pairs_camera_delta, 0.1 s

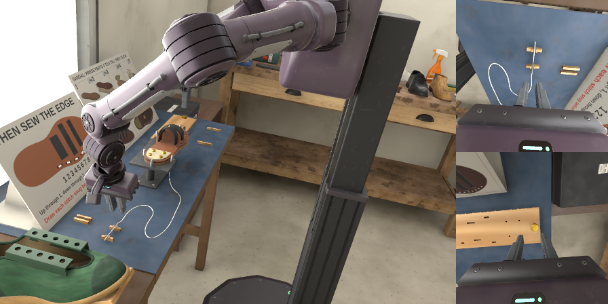R -178 -205 1640, -14 89 44, 21 -41 89, 34. L -274 136 964, -6 69 72, -97 -22 12, 14. Base. Camera 646, 14 -89 -44

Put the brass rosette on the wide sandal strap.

R: position x=-1 y=+2 z=+10 rotation rx=+0.3 ry=-0.1 rz=+0.2 grip=+1 | L: position x=+0 y=+0 z=+0 | base forward=+0 left=+0 turn_left=+0.0
